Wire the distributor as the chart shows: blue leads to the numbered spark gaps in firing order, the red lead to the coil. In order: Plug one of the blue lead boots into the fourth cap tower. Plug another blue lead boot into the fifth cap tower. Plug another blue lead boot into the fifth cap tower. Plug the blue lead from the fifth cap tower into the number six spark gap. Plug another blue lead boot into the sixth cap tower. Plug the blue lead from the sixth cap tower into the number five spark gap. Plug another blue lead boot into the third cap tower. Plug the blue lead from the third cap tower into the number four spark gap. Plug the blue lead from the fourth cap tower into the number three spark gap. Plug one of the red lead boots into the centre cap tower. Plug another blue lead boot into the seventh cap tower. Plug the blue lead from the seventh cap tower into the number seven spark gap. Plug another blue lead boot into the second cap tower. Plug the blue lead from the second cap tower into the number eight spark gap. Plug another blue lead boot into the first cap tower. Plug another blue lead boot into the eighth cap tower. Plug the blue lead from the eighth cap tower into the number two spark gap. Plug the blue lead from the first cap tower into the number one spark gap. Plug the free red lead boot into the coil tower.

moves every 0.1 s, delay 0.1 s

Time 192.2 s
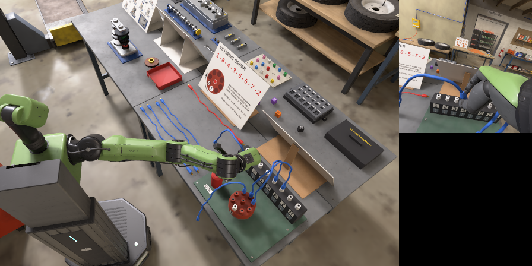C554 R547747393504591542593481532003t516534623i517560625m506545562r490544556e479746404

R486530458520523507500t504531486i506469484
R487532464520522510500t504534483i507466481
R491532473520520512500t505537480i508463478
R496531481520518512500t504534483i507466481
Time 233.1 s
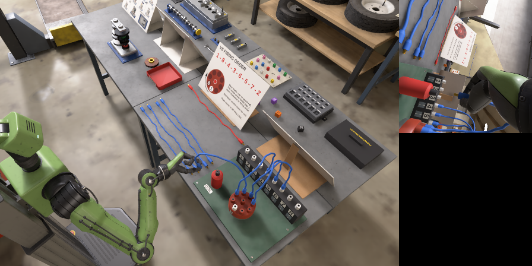C554 R501767399596526488517482597001t516536623i516561624m507544563r490543556e444800324

B554500502
R501501501 B554500501
B547500501
B533500501
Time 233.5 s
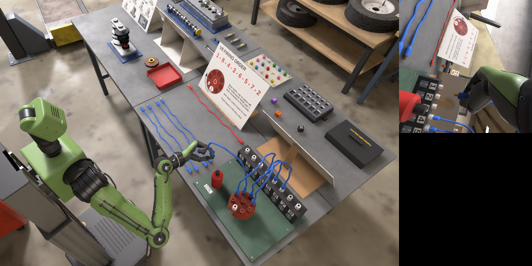C554 R518768417596526489516482597001t516536623i516561624m507544563r490543556e462800343

R498499499501500500500 B517500500
hold
hold
hold
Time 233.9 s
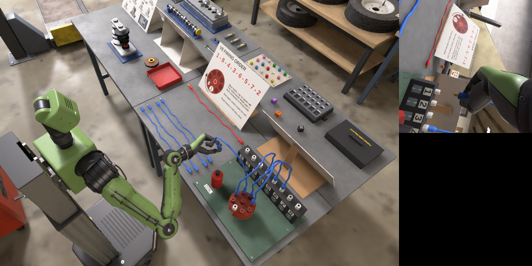C554 R522768423596527489516482597001t516536623i516561624m507544563r490543556e465800346

hold
Rt503534482i507465481m500501500
hold
hold
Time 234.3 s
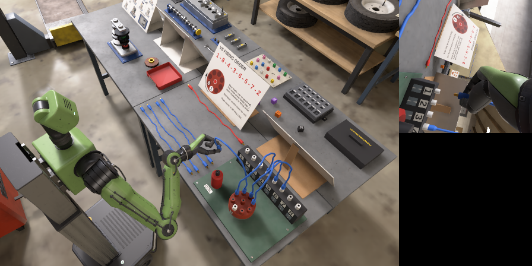C554 R522768422596527489516482597002t516536623i516561624m507545563r490543556e465800346

hold
hold
hold
hold
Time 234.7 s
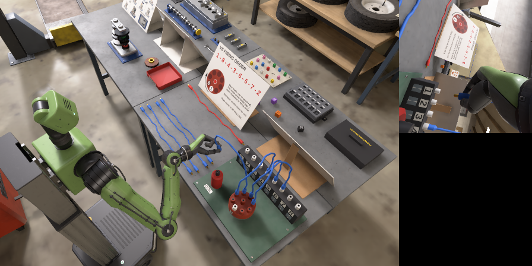C554 R522768422596527489516482597002t514536622i516561624m507545563r490543556e465800346

R512498504503503502500
R527497507505506504500
R542497507505509507500
R551497503503512508500
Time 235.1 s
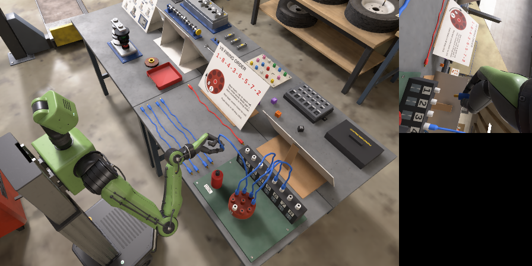C554 R527767423594530486521479595002t513536622i516561624m507545563r490543556e466801351

R556498497502513509500t507534482i507465480
R557500492501513511500
R557502488499513512500
R556505486499513512500
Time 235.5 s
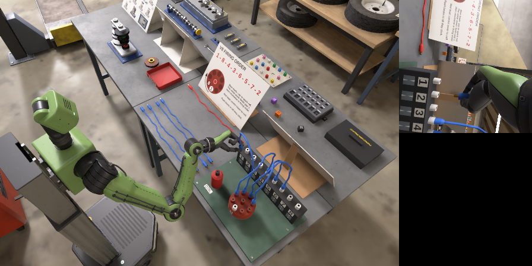C554 R549767422585543471541480589002t514536622i516561624m507545563r490543556e473797366

R549511484500511512500
R540517484500509510500
R523522489500505506500
R509523495500501502500
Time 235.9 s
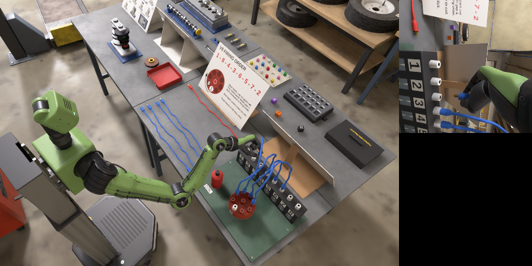C554 R570773415570557457558490581002t514536622i516561624m507545563r490543556e480788376

R500516498t506536481i507464480
R499506499
hold
R500500501
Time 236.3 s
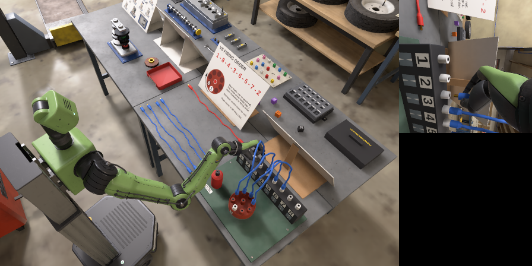C554 R571779414570557457558490581001t514537622i516561624m507545563r490543556e479790374

hold
hold
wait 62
R500501500
R500502500
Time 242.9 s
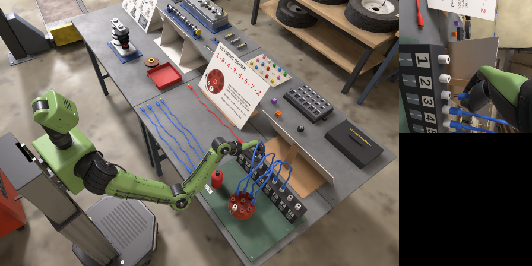C554 R571779414570557457558490581001t514537622i516561624m507545563r490543556e479790374

R500504500
R500505500
R500505500
R500504500
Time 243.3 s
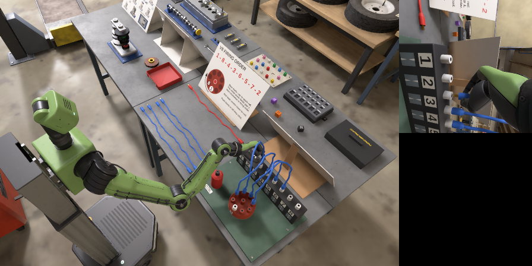C554 R571781414570557457558490581001t514537622i516561624m507545563r490543556e478791373

R499504501
R499504501500499500500
R499503500
R499502499500500500500
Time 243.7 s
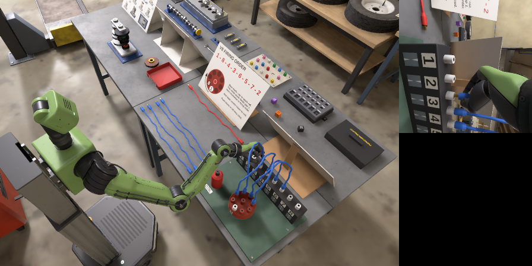C554 R571782414570557457558490581001t514537622i516561624m507545563r490543556e478791373

R500502498
R500502498
hold
hold
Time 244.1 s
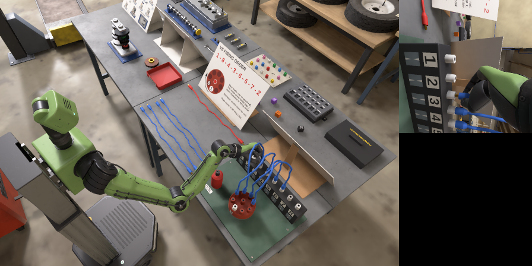C554 R571783414570557457558490581001t514538622i516562624m507545563r490543556e478792372

hold
hold
hold
hold
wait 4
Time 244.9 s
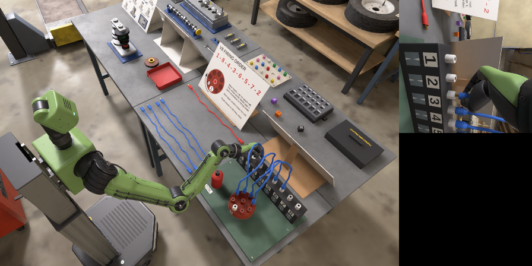C554 R571783414570557457558490581001t514538622i516562624m507545563r490543556e478792372

R500502499
R500503498
R500504497
Ri507462479
R501505498
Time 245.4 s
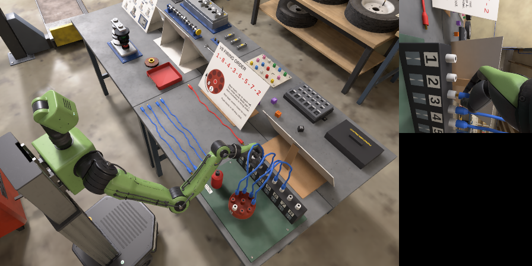C554 R571783413570557457558489581001t514538622i516562625m507545563r490543556e478792371

R501506498
hold
hold
hold
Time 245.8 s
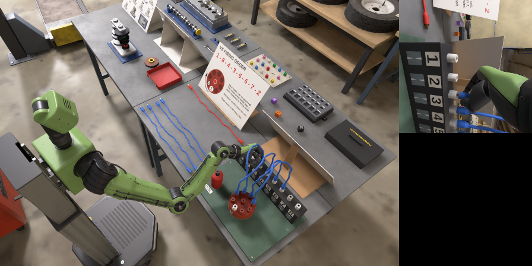C554 R571784413570557457558489581001t514538622i516562625m507545563r490543556e477792371

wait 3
R500505498
R500508498
R500510497
R500511497
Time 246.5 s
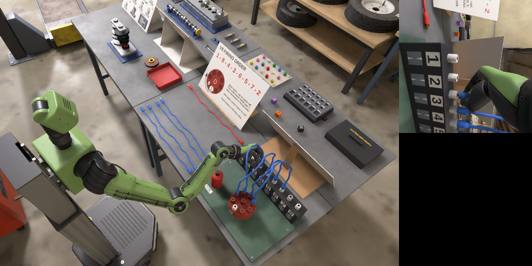C554 R571784413571557458558489581001t514538622i515563625m507545563r490543556e477793370

R500513496t506533482i508460478
R500514496
R500514495t506531483i509458477
R500514495
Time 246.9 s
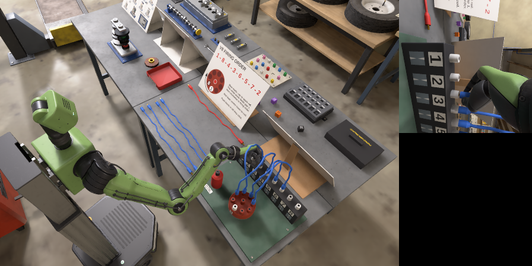C554 R570785413571556458557488581000t513541621i515566625m507545563r490543556e477793369

Rt508531482i509457478
hold
hold
R502505500499500501500t507528484i509458479
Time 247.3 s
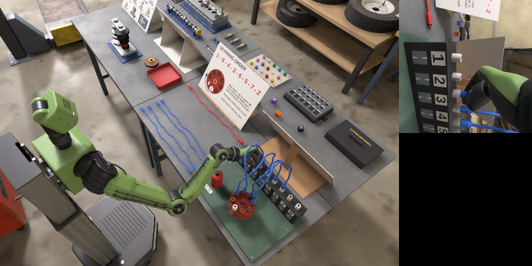C554 R570786412571556458557488581000t513544621i515568625m507545563r490543556e476794368

R503500503500499500500t505518491i507465486m500499502r500499502
R503500504t503500500i503483496m500498507r500498506
R503500503t501487503i500499500m500497507r500498506
R502501502t501487502i500503500m499500508r500499506
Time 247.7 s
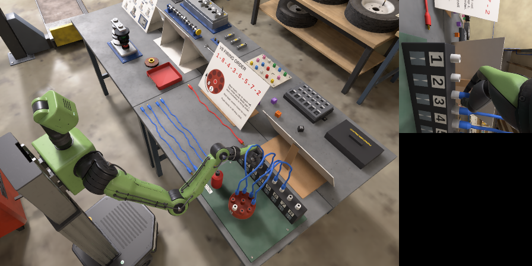C554 R571785414572556459557488581001t514537623i515564625m507543567r490541560e476793369

R500499502t501488502r500499505
R492489506500499500500t501494500
R482478511t500499500m500500502
R472468516503499500500i500499500
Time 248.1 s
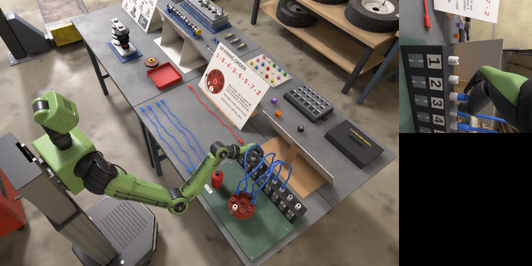C554 R569783415572556459556488582015t515525624i515568625m506544573r490540566e477793371

R465462519507499500500
R459461520515501501500
R454462519521503503500i500501500
R451463516525504504500t500499500i500501500
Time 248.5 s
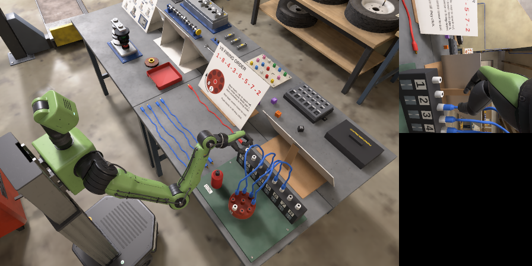C554 R551766424571564470557474578014t515526624i515567625m506543574r490540566e477793377

R450464513526504504500i500501500
R448467509527504504500
R447470504526504504500t500499500
R449474495522504503500
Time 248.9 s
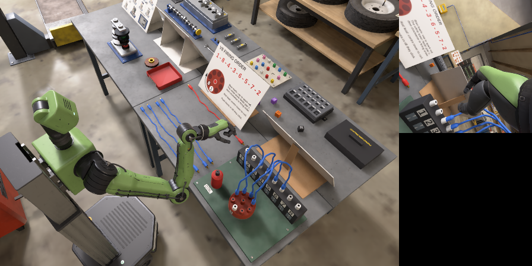C554 R533754429567574490562453563015t515525624i515568625m506543574r490540566e477792382

R454479487518504501500
R463485486514503500500
R471491489511502500500
R484496494507502501500
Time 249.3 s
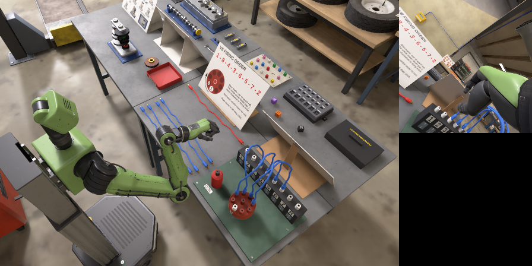C554 R515746425566575505565440547016t515525624i515568625m506543574r490540566e477791383

R495499498503501501500
R500500500
hold
B499500500
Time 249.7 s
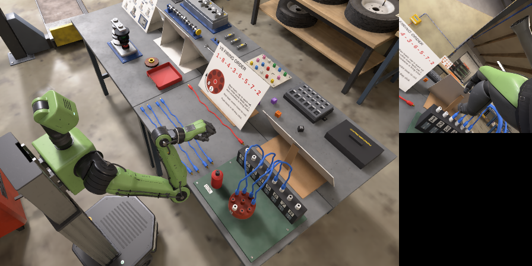C554 R512746424565575508566438543016t515525624i515568625m506543574r490540566e478791383

B492500500
B478500500
B462500500
B449500500
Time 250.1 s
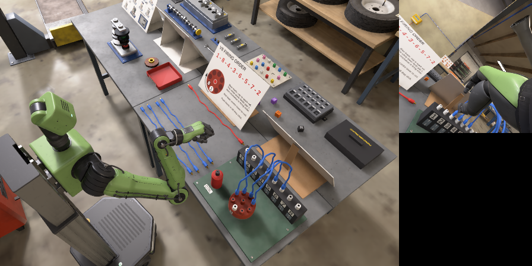C554 R509747421565576507566439544016t515525624i515568625m506543574r490540566e475791380

B443500500
B441500500
B446500500
B454500500
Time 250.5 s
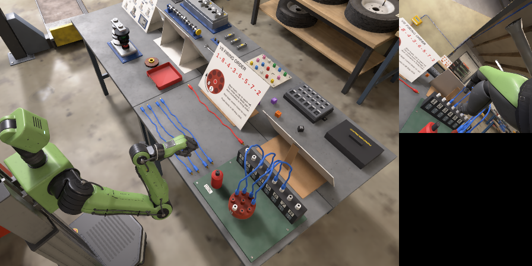C554 R490746401565575508566438543016t515525624i515568625m506543574r490540566e456791360

B468500500
B484500500
B498500505
B506500514
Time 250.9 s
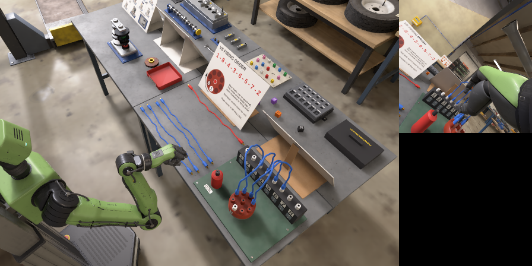C554 R484746395566575508565438543016t515525624i515568625m506543574r490540566e450791354

B511500528
B515501540
B518501551
R500500503 B521501560
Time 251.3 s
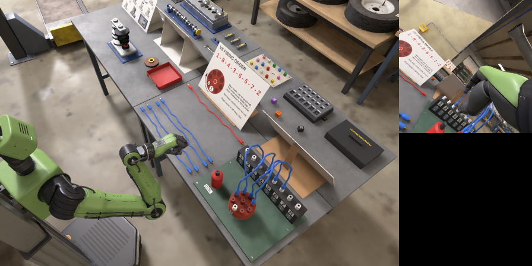C554 R483746411565575514562438549016t515525624i515568625m506543574r490540566e452791364

R500500502 B524502568
B527502575
B529502578
B529502579
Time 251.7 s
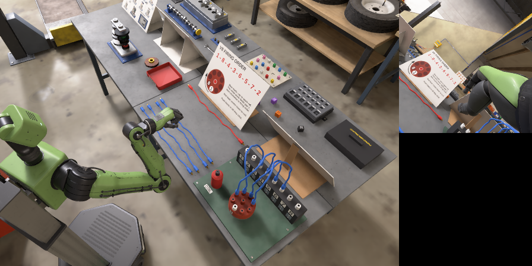C554 R477746448560575526550438560016t515525624i515568625m506543574r490540566e455791394

R499500501 B529502580
B528502579
B527502574
B525502568
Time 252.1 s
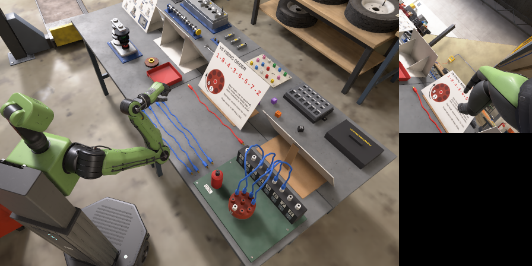C554 R460746487552575539535439571016t515525624i515568625m506543574r490540566e452791430

B522502560
R500499499 B518501551
B514501540
R500499498 B511501529
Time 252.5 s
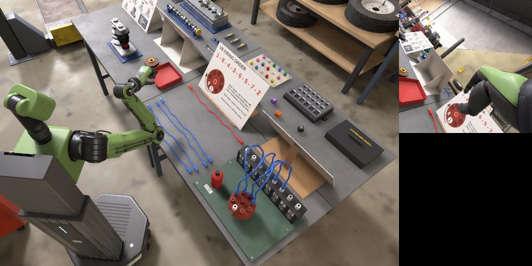C554 R443746512545575547523439575016t515525624i515568625m506543574r490540566e443791456

B506501517
R500500499
hold
hold
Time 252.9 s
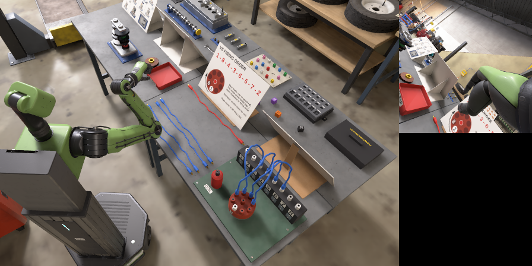C554 R438746518544575549520438576016t515525624i515568625m506543574r490540566e440791464

R500500500
hold
hold
hold
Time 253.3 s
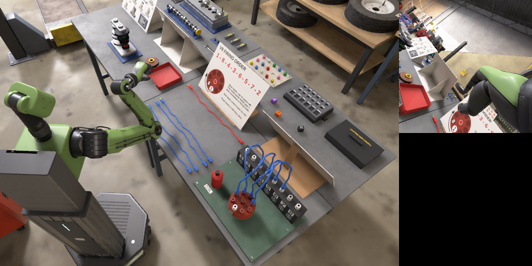C554 R438746518544575549520438576016t515525624i515568625m506543574r490540566e440791464

R494504511503499507500 B500500500
R492509523505500514500
R507519530503504514500
R528528529499508509500
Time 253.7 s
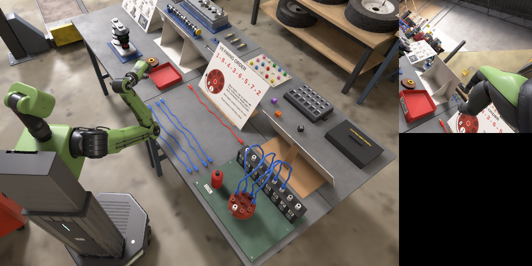C554 R436748524534578553528438574016t515525624i515568625m506543574r490540566e438792464

R546531518495511503500
R557530507492513498500
R561528498490513494500
R561527493488513492500
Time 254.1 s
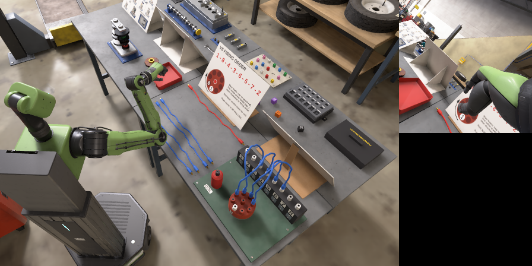C554 R459763530541583537542446573016t515525624i515568625m506543574r490540566e450792452

R561525488487512492500
R561524485486512493500
R561523482485512494500
R560523480485512494500
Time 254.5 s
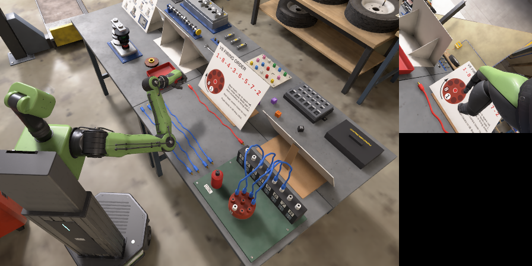C554 R482772524553583515549455574016t515525624i515568625m506543574r490540566e459788443

R559522476485512495500
R558521473485512495500
R556521471485512496500
R555521469485511497500
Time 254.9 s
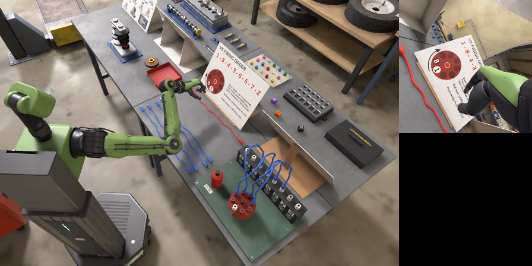C554 R507781513559580487560468574016t515525624i515568625m506543574r490540566e466782436

R554520466485511498500
R553520462485511499500
R550520460485511499500
R548520458486510500500
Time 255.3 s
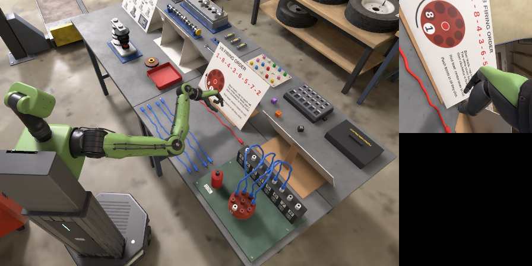C554 R529790498556573461571482568016t515525624i515568625m506543574r490540566e470777431

R546520455486510500500
R544520453487510501500
R539521454488508501500
R533523458490507501500
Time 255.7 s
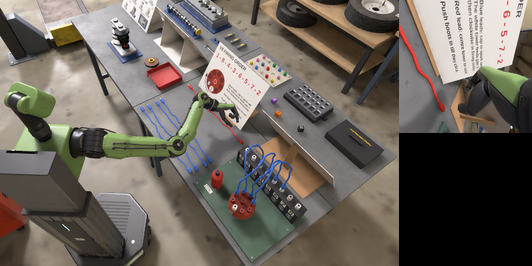C554 R550799476547562438581497558016t515525624i515568625m506543574r490540566e473773427

R521526470
R511526483
R504518493
hold
